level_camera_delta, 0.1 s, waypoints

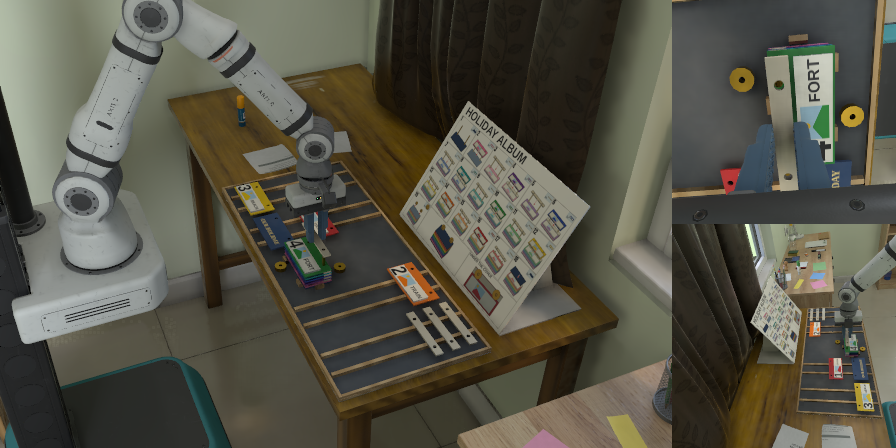R -33 1019 1313, 0 100 0, -92 0 -39, 15. Camera 1112, 0 60 80, 100 -1 0

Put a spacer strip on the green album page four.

R500514500500501501485
